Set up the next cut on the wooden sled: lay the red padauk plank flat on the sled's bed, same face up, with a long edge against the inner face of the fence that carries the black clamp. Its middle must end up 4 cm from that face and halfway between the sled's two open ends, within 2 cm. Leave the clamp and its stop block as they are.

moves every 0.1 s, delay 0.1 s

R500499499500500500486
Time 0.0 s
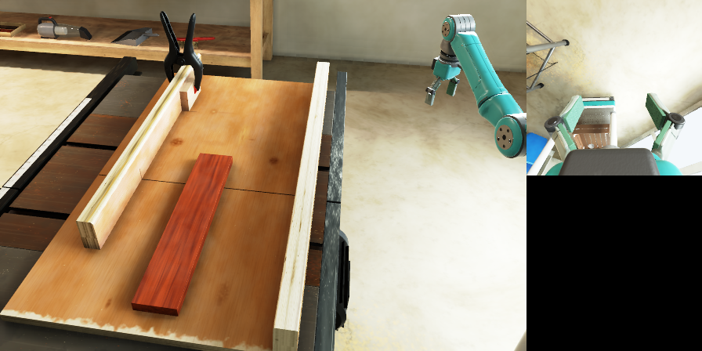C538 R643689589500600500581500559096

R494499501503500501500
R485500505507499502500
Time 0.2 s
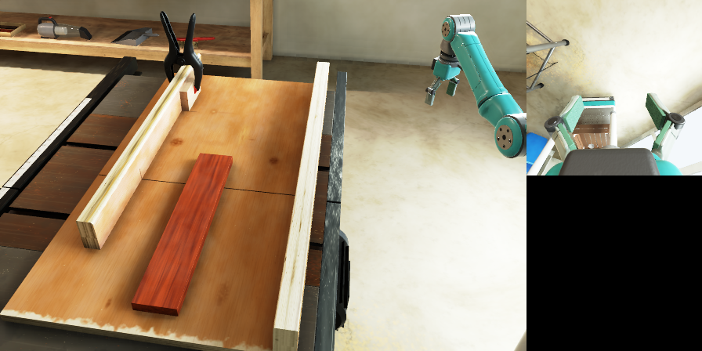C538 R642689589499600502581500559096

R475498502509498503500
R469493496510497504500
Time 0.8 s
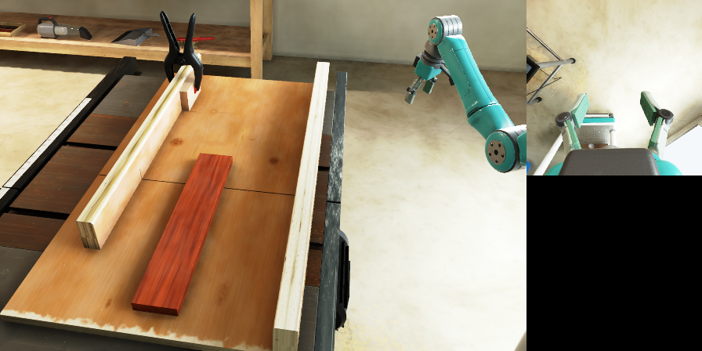C538 R620682585491598520576494565082

R456474477505496505500
R457474476505495505500
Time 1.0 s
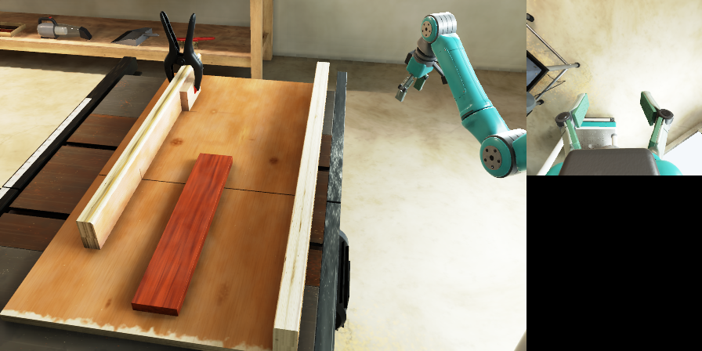C538 R610676580487596524574494567082

R458474475504495505500
R458474474504495505500
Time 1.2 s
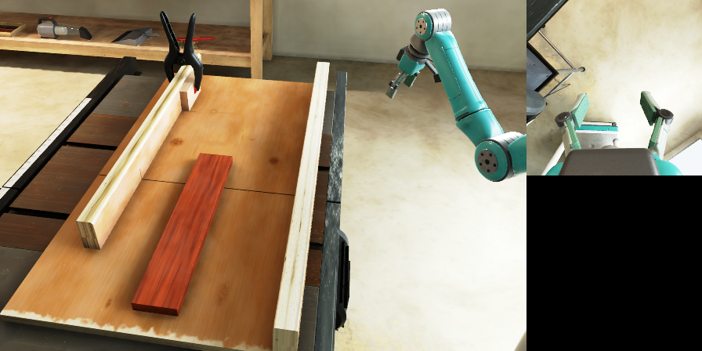C538 R601671574482595527572494569082

R458473473504495505500
R458474473504495505500
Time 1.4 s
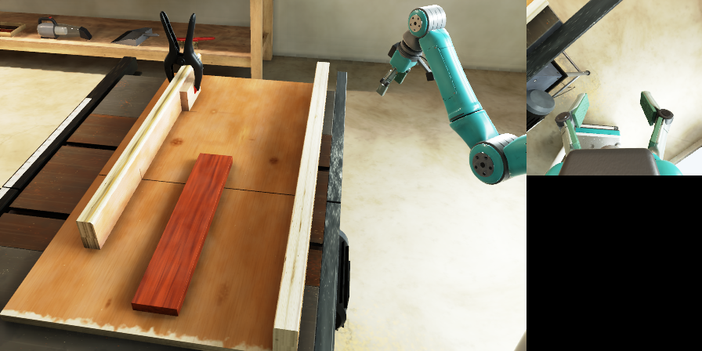C538 R591665568478593529570494572082

R459474473503495506500
R459474471503495506500
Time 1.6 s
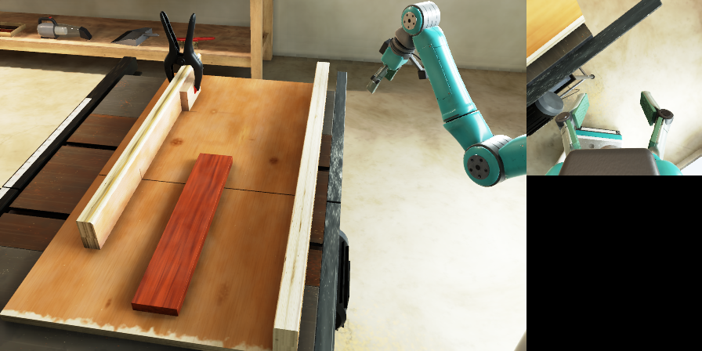C538 R580658561472591531566495575082

R460475470503495505500
R460477470502495505500
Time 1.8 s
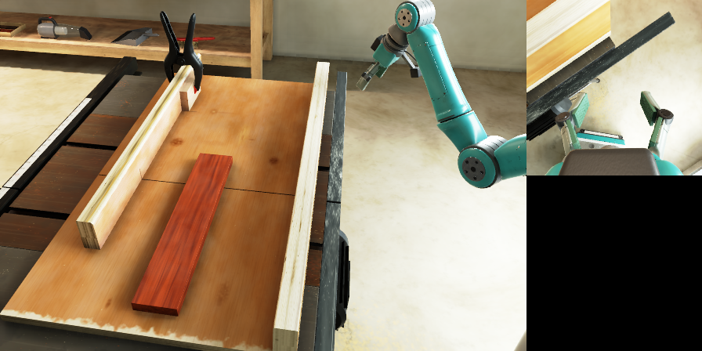C538 R573654556469590532564496576082

R461479469502494505500
R461481467502494504500
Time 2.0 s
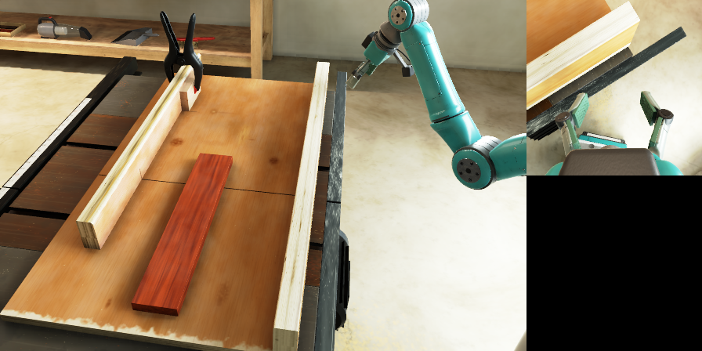C538 R564650549464588532561497579082

R461484466501494503500
R462487465500494503500
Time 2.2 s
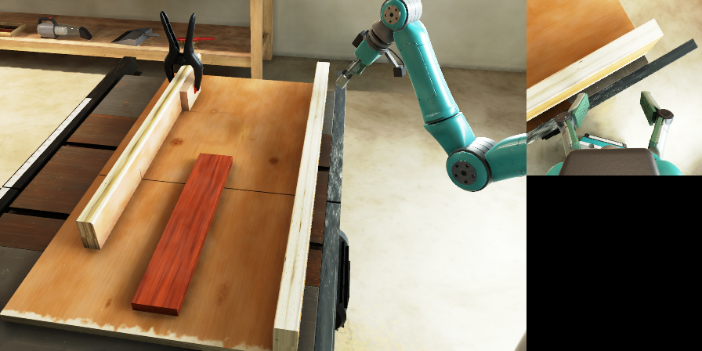C538 R555647542461587531558497582082

R463490464500495502500
R463493464501495502500
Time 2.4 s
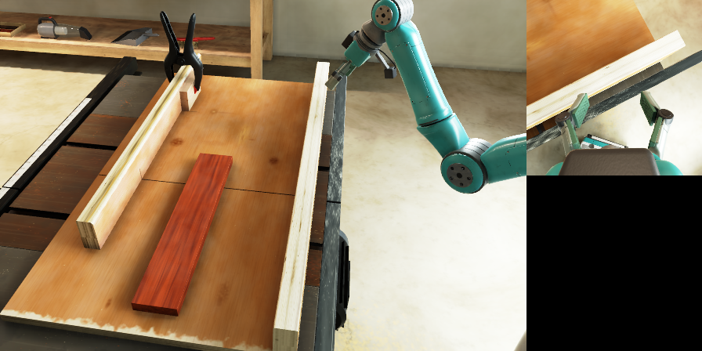C538 R545644532458586529554498584082

R463496463501495502500
R463499462500495501500
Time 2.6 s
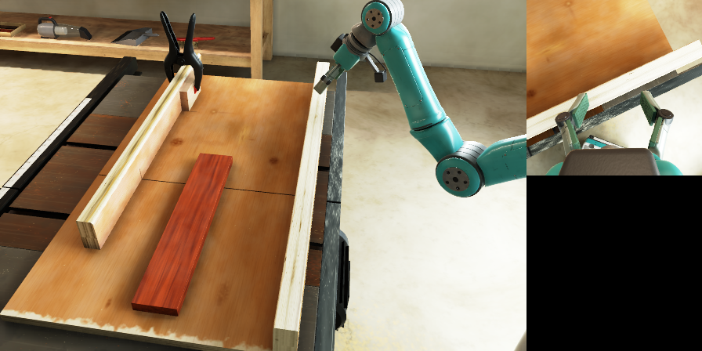C538 R539644526456585529552498586082

R463501461500494501500
R464502460500495501500
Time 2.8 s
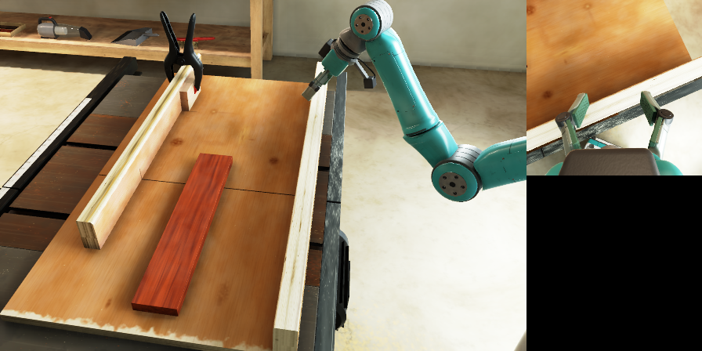C538 R528645515455585526547498588082

R465503459500495501500
R465504459501495501500
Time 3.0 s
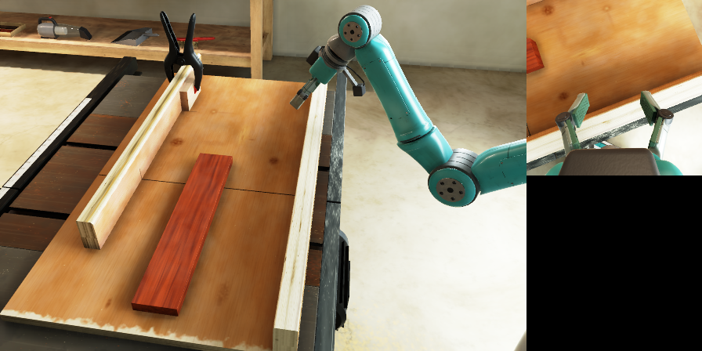C538 R522645508454585525545498589082

R466505458501495502500
R467505457500495502500
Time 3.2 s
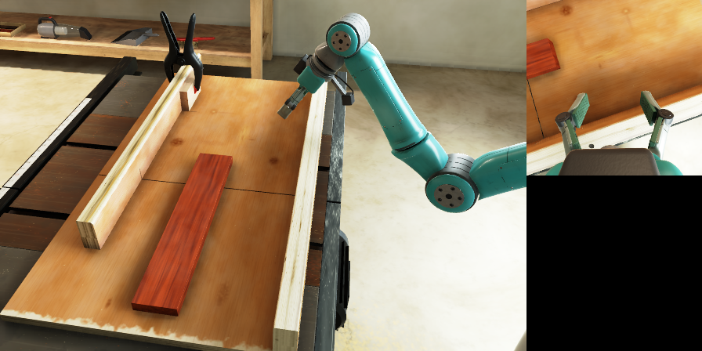C538 R513647497452584524541498591082

R468506456500495501500
R468505456500495502500
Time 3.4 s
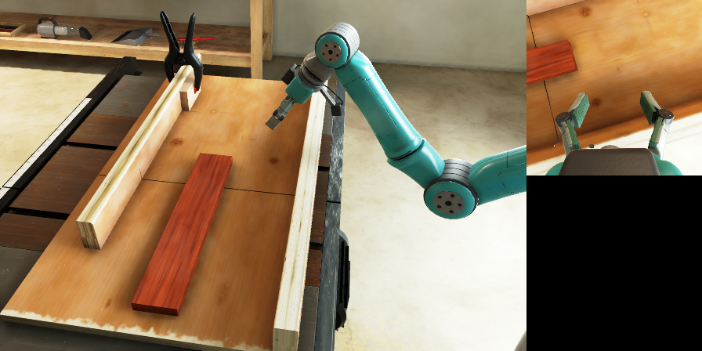C538 R507648489451584523538498592082

R469505455500495502500
R469505455500494502500
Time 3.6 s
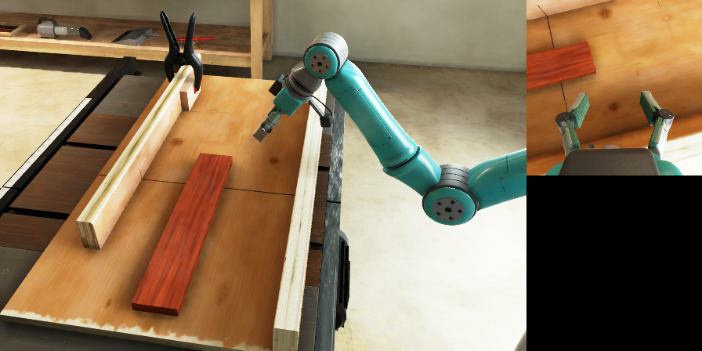C538 R500650480449584521535498594082

R470506455500494502500
R471505455500495502500
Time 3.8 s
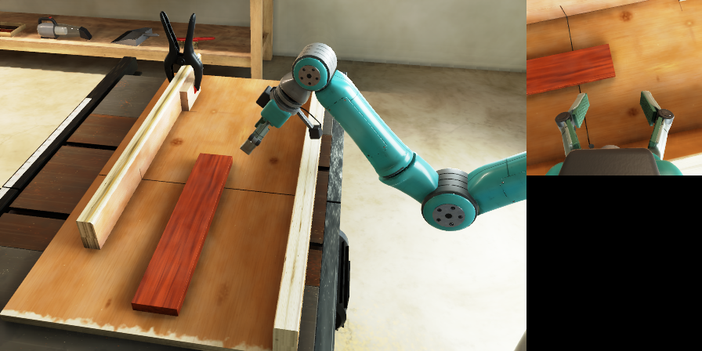C538 R493652470447583518531498595082

R471505454500495503500
R471505453500495503500
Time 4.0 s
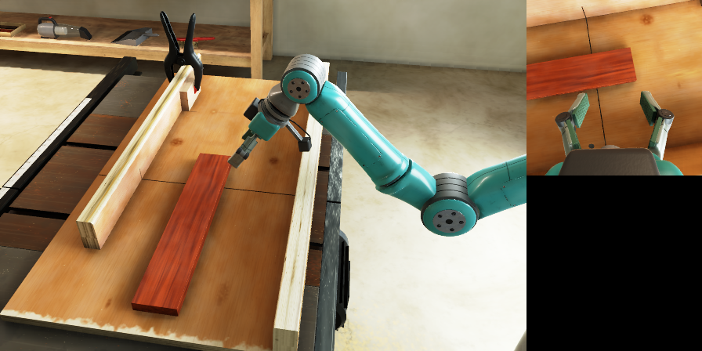C538 R486653459445582517527499596082

R473505454500495502500
R474505456500495502500
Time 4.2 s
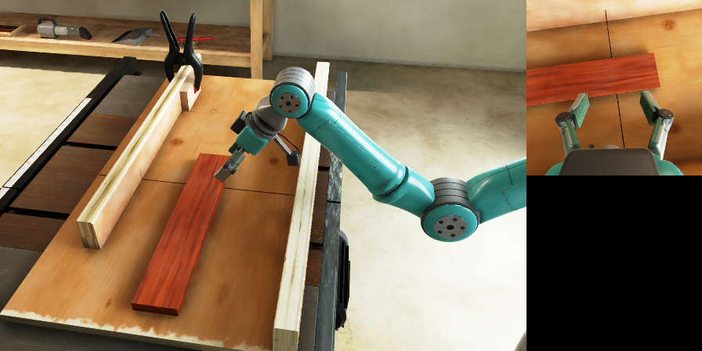C538 R480655449444581515524499597082

R476504460500495502500
R479503464500495502500
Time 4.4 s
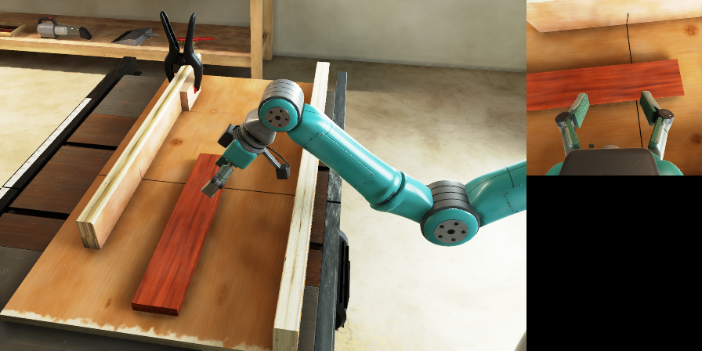C538 R474656440443581513520499598082

R483503469499496502500
R487502476499497502500
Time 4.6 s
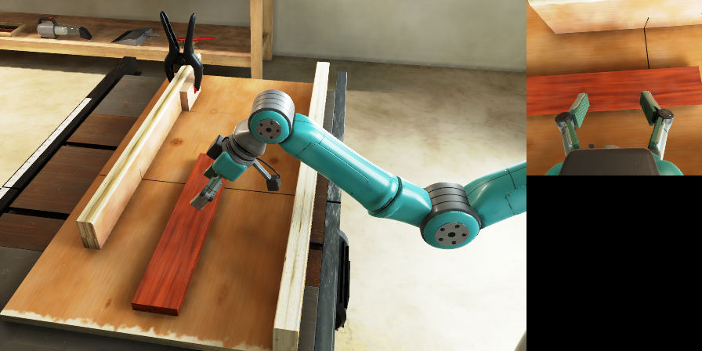C538 R469657432441580510517500599082

R492500485500498501500
hold
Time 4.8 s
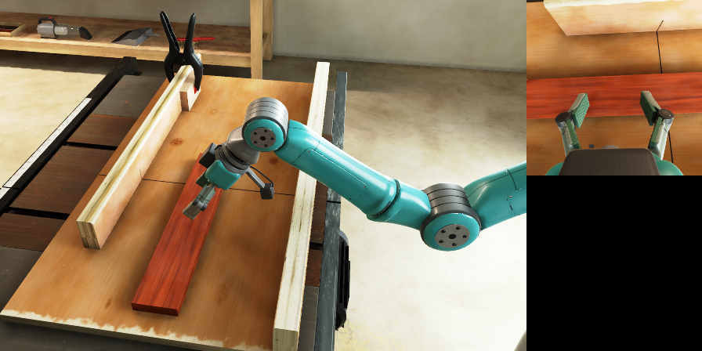C538 R468658429441580510516500599082

hold
R502498500
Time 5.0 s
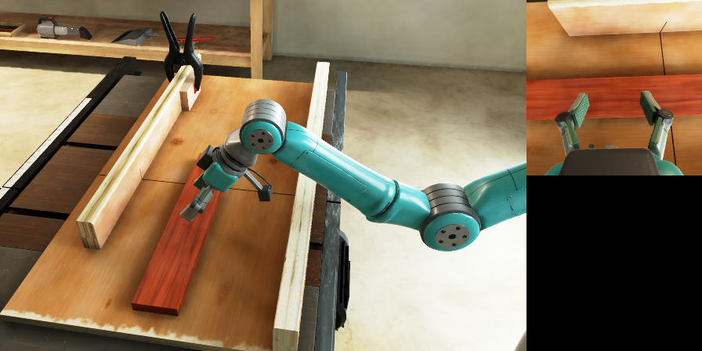C538 R468658429441580510515500599082

hold
hold
R503497500
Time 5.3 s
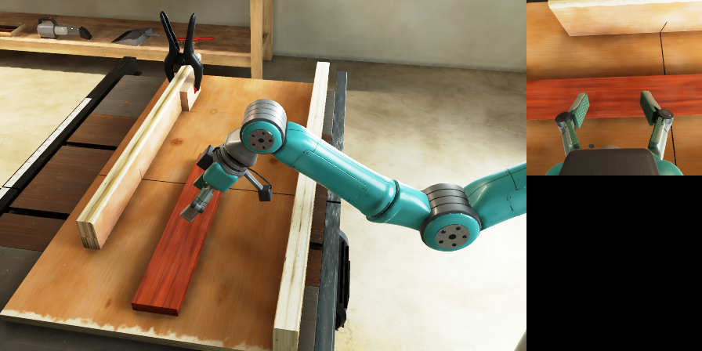C538 R468658429441580510515500599082

hold
R502497500
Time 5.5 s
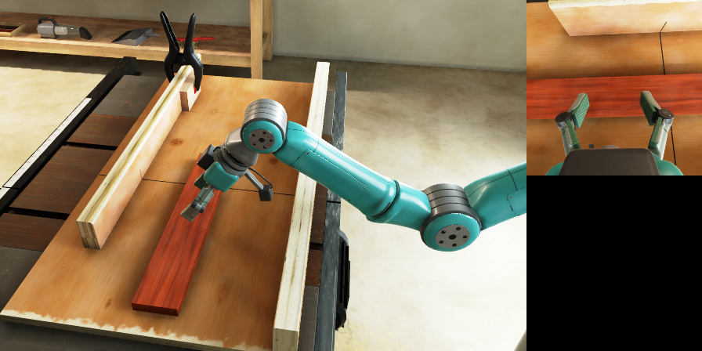C538 R468657429441580510515500599082

hold
hold
R501504498
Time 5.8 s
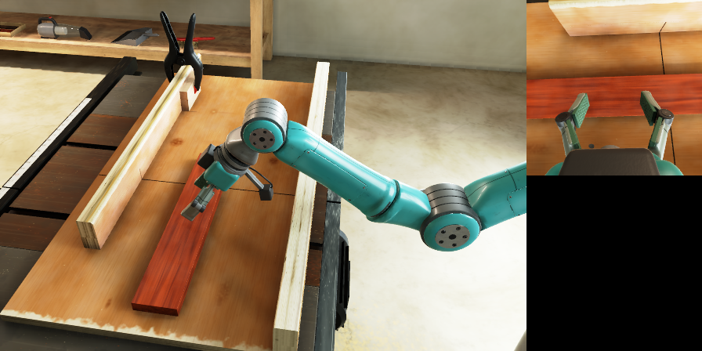C538 R468657429441580510515500599082

R500509496
R499514495
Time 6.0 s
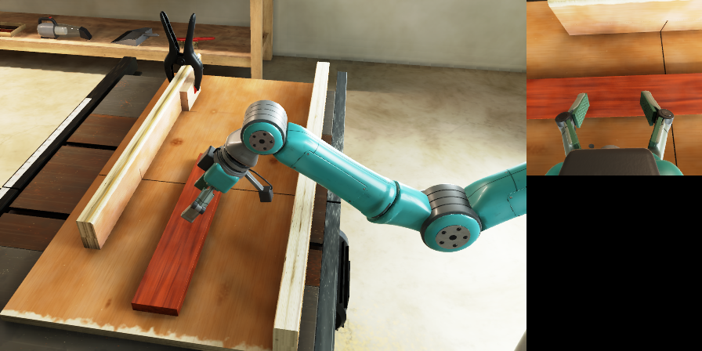C538 R468660428441580510515500599082

R498516496
R500515498
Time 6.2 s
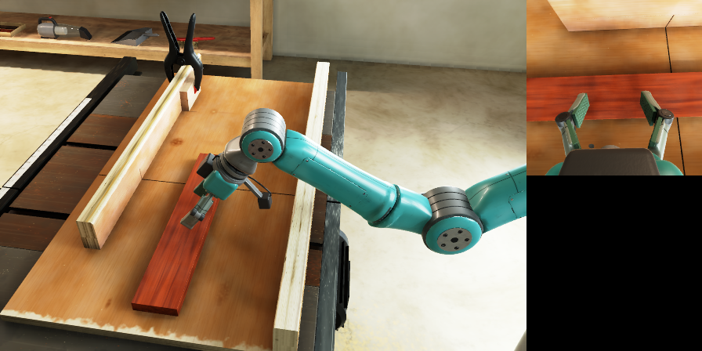C538 R467664427441580510515500599082

R501510500
R501507503500500500497
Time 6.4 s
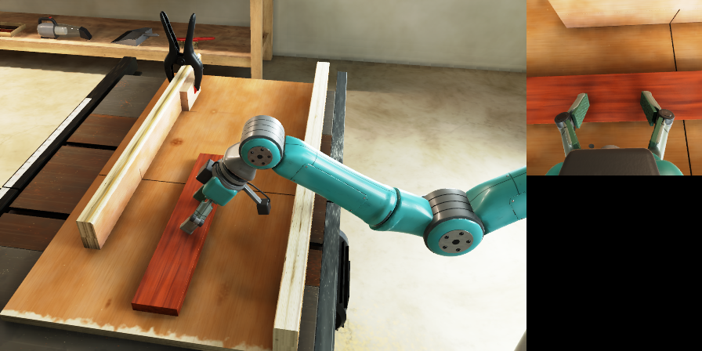C538 R467664427440579510515500599083

R500507508500500500508
R498507517
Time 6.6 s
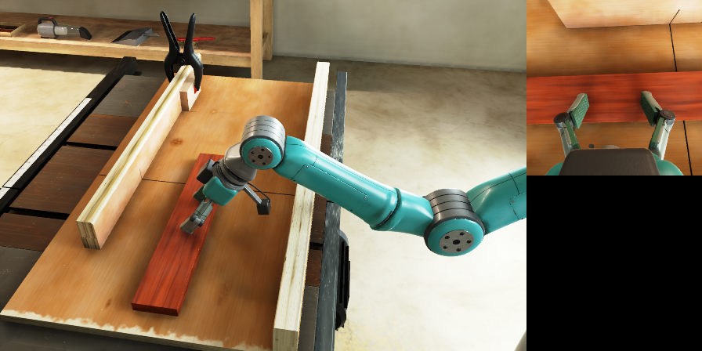C538 R467665428440579509515501599083

R497507525
R495507532500501500500
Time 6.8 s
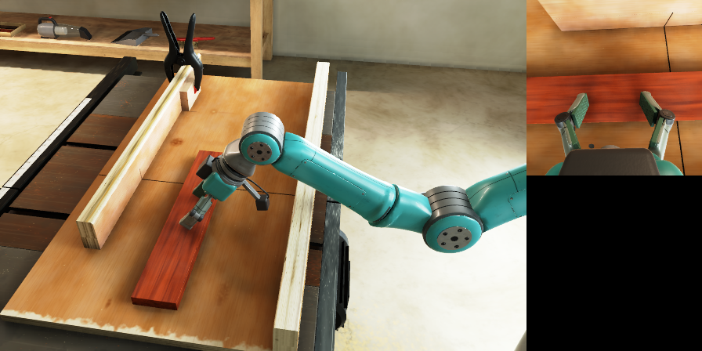C538 R465665435439579508515501599083

R493507540501501501500
R491507542501500501500
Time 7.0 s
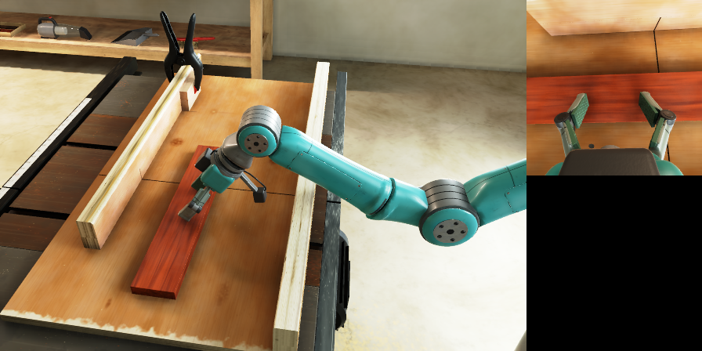C538 R463665443438578508515501599083

R491507543501500501500
R489507543502501502500
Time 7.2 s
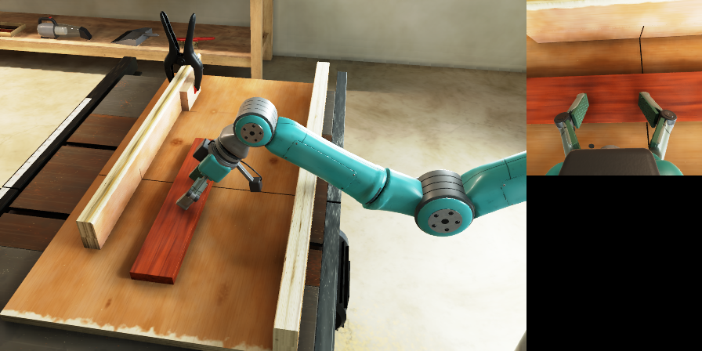C538 R461665450437578508515502599083

R488506542502501502500
R488506541502501502500
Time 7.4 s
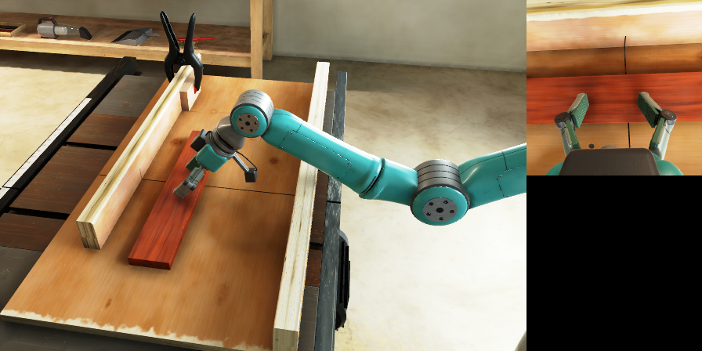C538 R457665460436576508515502599083

R487506540502501503500
R485506539503501504500
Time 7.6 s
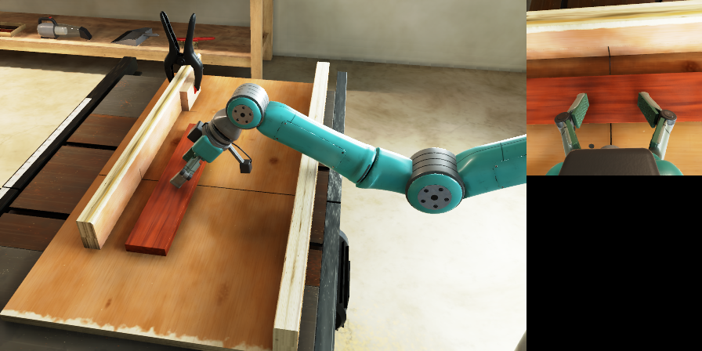C538 R454665468433574509515502599083

R484506538503500503500
R487506533502500503500
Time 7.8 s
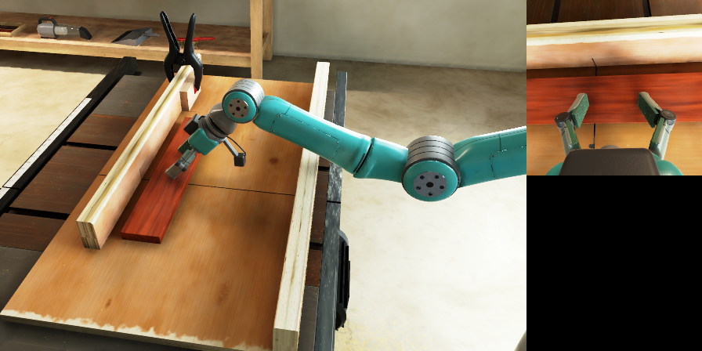C538 R451664474432572509515502599083

R490506525502501503500
R493506518502501502500
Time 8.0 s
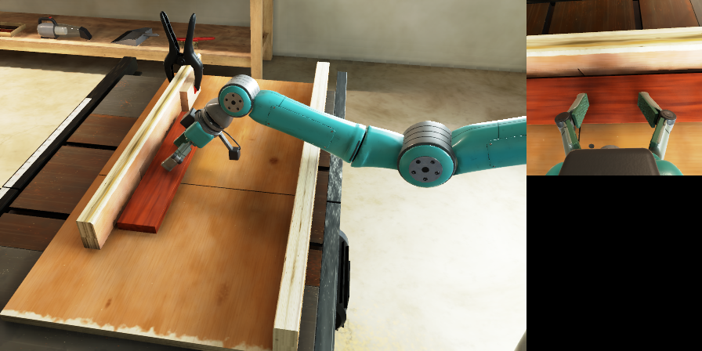C538 R447664480429570510515502599082

R495506513502501501500
R498506507
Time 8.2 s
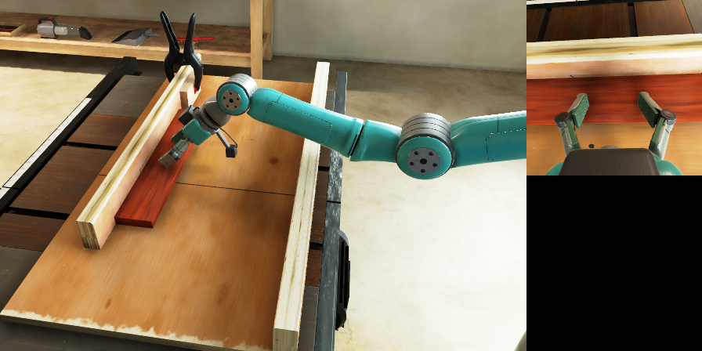C538 R446664482428569509514502599082

R500506504
hold
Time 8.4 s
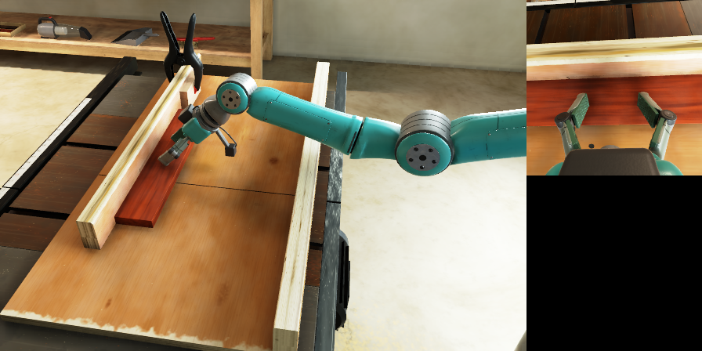C538 R446664483429569509515502599082

hold
R500499502502501500512
